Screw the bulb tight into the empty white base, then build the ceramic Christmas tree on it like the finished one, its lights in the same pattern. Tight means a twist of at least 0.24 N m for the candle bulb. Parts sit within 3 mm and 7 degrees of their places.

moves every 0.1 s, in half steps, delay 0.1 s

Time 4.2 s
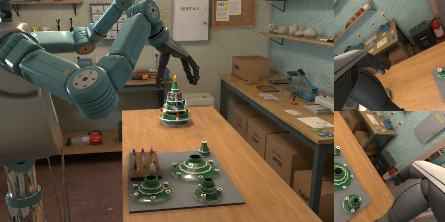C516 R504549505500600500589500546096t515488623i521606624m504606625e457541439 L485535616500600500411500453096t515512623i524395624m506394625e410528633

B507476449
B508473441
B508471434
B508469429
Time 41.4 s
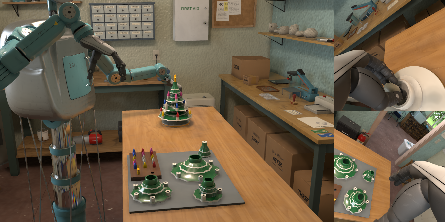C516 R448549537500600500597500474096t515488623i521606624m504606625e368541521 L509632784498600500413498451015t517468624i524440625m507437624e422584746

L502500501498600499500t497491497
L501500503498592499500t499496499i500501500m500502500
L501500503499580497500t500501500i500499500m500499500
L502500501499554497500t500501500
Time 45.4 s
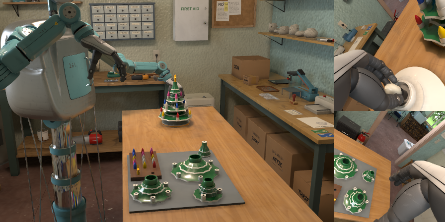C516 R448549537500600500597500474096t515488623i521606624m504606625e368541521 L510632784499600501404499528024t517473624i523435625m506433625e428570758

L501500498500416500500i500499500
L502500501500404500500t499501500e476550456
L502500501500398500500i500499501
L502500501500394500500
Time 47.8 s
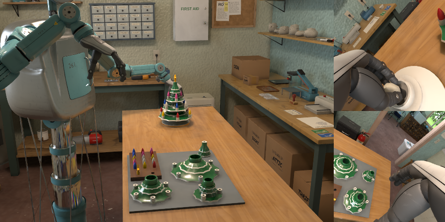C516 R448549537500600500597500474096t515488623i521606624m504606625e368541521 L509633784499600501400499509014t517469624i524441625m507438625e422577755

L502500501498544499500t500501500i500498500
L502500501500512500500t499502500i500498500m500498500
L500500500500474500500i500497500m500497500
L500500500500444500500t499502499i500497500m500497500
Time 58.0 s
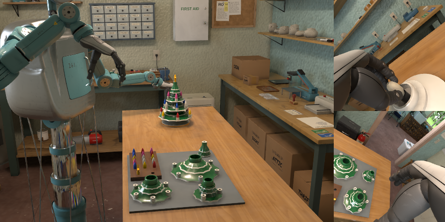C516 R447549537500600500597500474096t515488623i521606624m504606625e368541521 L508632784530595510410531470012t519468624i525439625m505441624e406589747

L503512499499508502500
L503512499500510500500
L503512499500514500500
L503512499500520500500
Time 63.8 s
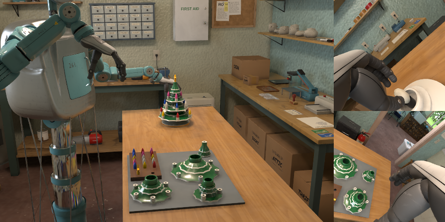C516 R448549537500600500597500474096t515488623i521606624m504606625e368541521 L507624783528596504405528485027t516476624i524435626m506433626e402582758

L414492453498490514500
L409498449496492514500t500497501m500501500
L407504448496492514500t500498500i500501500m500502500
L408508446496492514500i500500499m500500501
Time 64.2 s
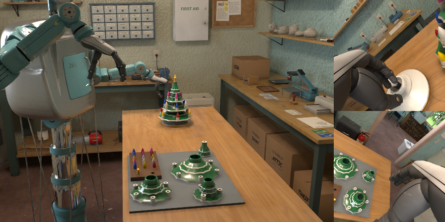C516 R448549537500600500597500474096t515488623i521606624m504606625e368541521 L490622773518598504404518478021t515472624i524436626m506436625e387587754

L408510446495492515500
L408512446495492515500i500499500m500499500
L418512453495492515500
L436510463493492515500
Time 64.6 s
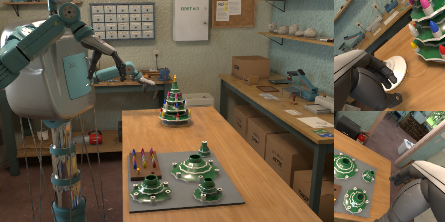C516 R448549537500600500597500474096t515488623i521606624m504606625e368541521 L469623762508600503405508471020t516471624i524436625m506436626e371589747

L460506476495496511500
L483504490498498505500
L496502498
hold
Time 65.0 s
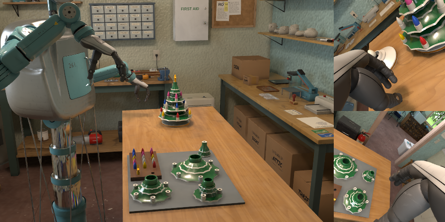C516 R448549537500600500597500474096t515488623i521606624m504606625e368541521 L460625757501600500406501467020t516471624i524436625m506436625e365588743

hold
B501499500
B502494500
B505488500
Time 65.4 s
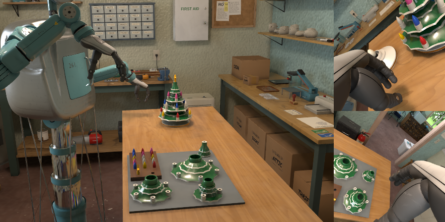C516 R448549537500600500597500474096t515488623i521606624m504606625e368541520 L460625757500600500406500467020t516471624i524436625m506436625e365588743

B507481499
B510475499
B512469499
B514464499
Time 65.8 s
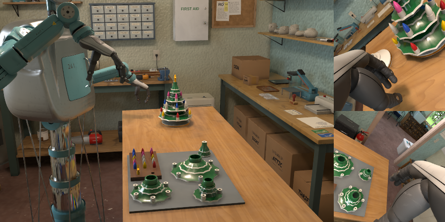C516 R449549528500600500597500474096t515488623i521606624m504606625e369541512 L461625748500600500405500467020t516471624i524436625m506436625e367588734

B516459499
B518454500
B520450499
B521446499
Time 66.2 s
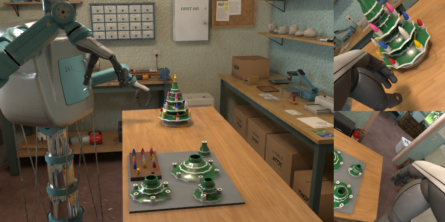C516 R450549509500600500597500474096t515488623i521606624m504606625e371541493 L463625729500600500405500468020t516471624i524436625m506436625e369588715

B522443499
B524440499
B525438498
B525436498
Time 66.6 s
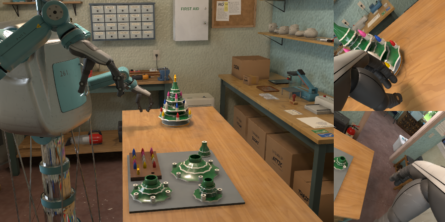C516 R453549481500600500596500474096t515488623i521606624m504606625e373541465 L466625701500600500405500468020t516471624i524436625m506436625e372588688

B525435499
B526435499
B526435499
B525436499
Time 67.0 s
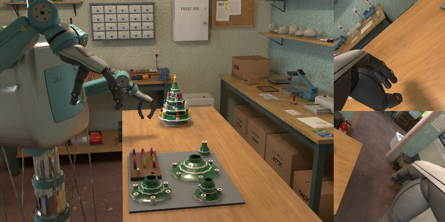C516 R456549449500600500596500473096t515488623i521606624m504606625e376541434 L470625669500600500405500468020t516471624i524436625m506436625e376588657

B524437499
B524439498
B523442498
B522445499
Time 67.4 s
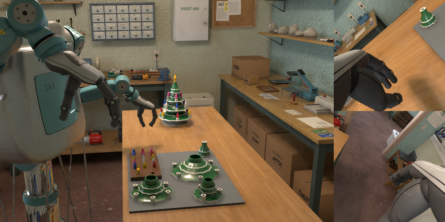C516 R458549418500600500596500473096t515488623i521606624m504606625e379541404 L474624638500600500405500469020t516471624i524436625m506436625e379588626

B520448499
B518453499
B517457499
B515462499
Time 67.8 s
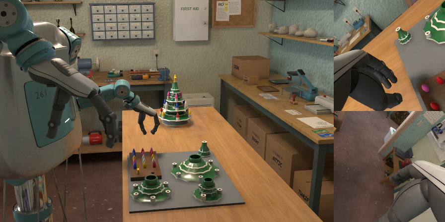C516 R460549393500600500596500472096t515488623i521606624m504606625e380541379 L477624613500600500405500469020t516471624i524436625m506436625e382588601

B513468500
B511474500
B508479499
B505485499
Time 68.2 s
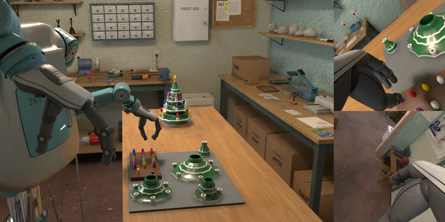C516 R462549377500600500596500472096t515488623i521606624m504606625e382541363 L478624596500600500405500469020t516471624i524436625m506436625e384588585

B503491500
hold
hold
hold
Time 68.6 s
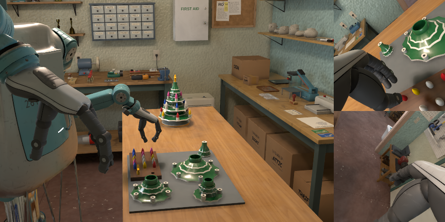C516 R462549372500600500596500472096t515488623i521606624m504606625e382541358 L479624591500600500405500469020t516471624i524436625m506436625e384588580

hold
hold
hold
hold
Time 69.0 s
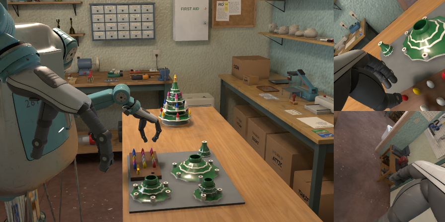C516 R462549372500600500596500472096t515488623i521606624m504606625e382541358 L479625592500600500405500469020t516471624i524436625m506436625e384588580

L508520497500498500500
L513540490500494500500
L511548479
L505544474
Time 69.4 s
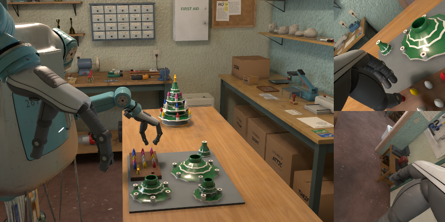C516 R462549372500600500596500472096t515488623i521606624m504606625e382541358 L480629591500600500405500467020t516471624i524436625m506436625e385590578

L501528483
hold
L501500498
hold
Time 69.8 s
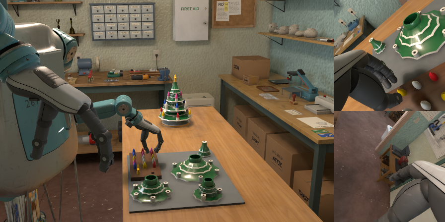C516 R462549372500600500596500472096t515488623i521606624m504606625e382541358 L481635587500600500406500467020t516471624i524436625m506436625e385592574

hold
hold
L499500502
L498500504
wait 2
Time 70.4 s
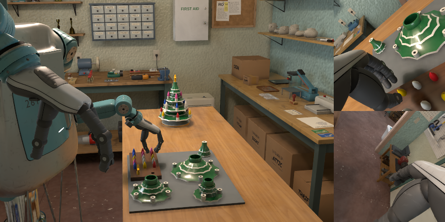C516 R462549372500600500596500472096t515488623i521606624m504606625e382541358 L481635588500600500406500467020t516471624i524436625m506436625e385592574

hold
L500516500
L500532500e500498506
L501538498e499492517
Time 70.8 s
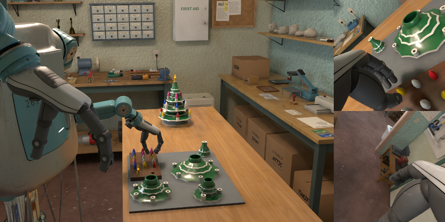C516 R462549372500600500596500472096t515488623i521606624m504606625e382541358 L481637588500600500406500467020t516471624i524436625m506436625e385592574

L500532500t500498500i500503500m500503500e499494513
L500520500t500496500i500505500m500505500e501498503
Li500505500m500505500
L500500500t499496500i500506500m500505500
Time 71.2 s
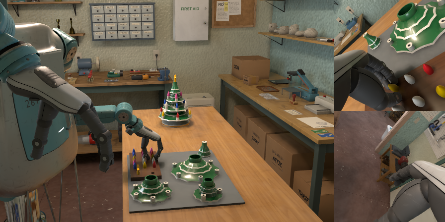C516 R462549372500600500596500472096t515488623i521606624m504606625e382541358 L481643588500600500406500467014t516468624i524439626m506439625e385591576

Lt499496500i500506500m500505500
Li500506500m500505500
Lt500496500i500500499m500506499
Lt501497499i499503499m500501499
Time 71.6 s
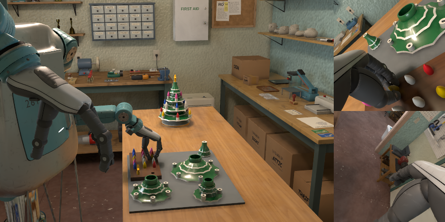C516 R462549372500600500596500472096t515488623i521606624m504606625e382541358 L481642588500600500406500467007t515465624i524443626m506444626e385591576

Lt501492497i499505498m500502498
Lt501491497i499507498m500503498
L500498500t501492498
L500484500i498507498m500504498
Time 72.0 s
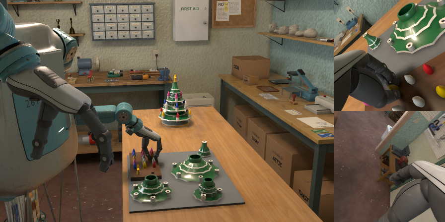C516 R462549372500600500596500472096t515488623i521606624m504606625e382541358 L481642588500600500406500467005t515463624i525443626m507444625e385591576

L503468499
L516458492
L537454483
L567454470
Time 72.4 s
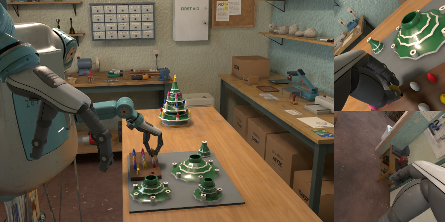C516 R462549372500600500596500472096t515488623i521606624m504606625e382541358 L483636587500600500406500467005t515464624i524444626m507445625e386591577

L594456457
L610464449
L616470447
L617478447
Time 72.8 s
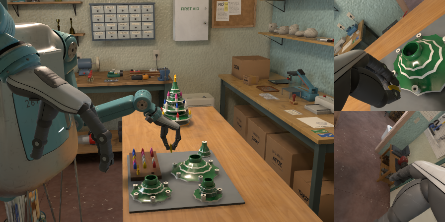C516 R462549372500600500596500472096t515488623i521606624m504606625e382541358 L503627577500600500406500467005t515464624i524444626m507445625e406595576

L617484447t502490497
L618496445t502489496i498508497m499504498
L616508445t502488496m499505498
L598526452
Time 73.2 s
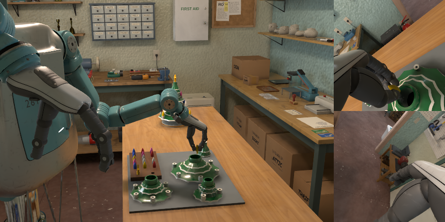C516 R462549372500600500596500472096t515488623i521606624m504606625e382541358 L528625566500600500406500467004t515463624i524444626m506445625e432594569

L576540463
L547550476i498509497
L523550486
L508534497
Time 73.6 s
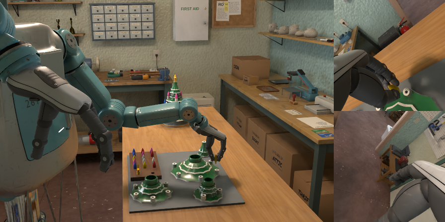C516 R462549372500600500596500472096t515488623i521606624m504606625e382541358 L543634559499600500406499467004t515463624i524444626m506445625e447589560

Lt502490497i498508497m500503499
Lt502492497i498507497m500502499
L498502499500500500500t502492498
hold
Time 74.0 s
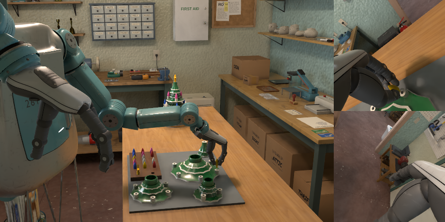C516 R462549372500600500596500472096t515488623i521606624m504606625e382541358 L543636559500600500406500467004t515464624i524444626m506445625e448589559

L501504498
L501508498
L500512500
L500512500
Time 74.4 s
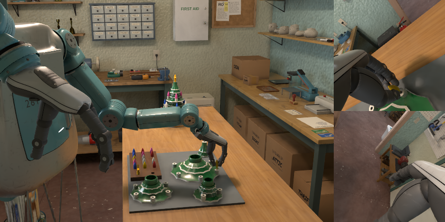C516 R462549372500600500596500472096t515488623i521606624m504606625e382541358 L543637559500600500406500467004t515464624i524444626m506445625e448589559

L500510500
L500510500
L500510500
L500510500
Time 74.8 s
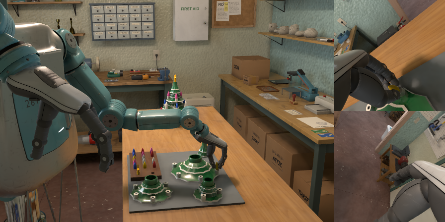C516 R462549372500600500596500472096t515488623i521606624m504606625e382541358 L543640559500600500406500467004t515464624i524444626m506445625e448589559

L500506500
hold
hold
Lt501496499i499503499m500501500
Lt500499500i500501500m500501500
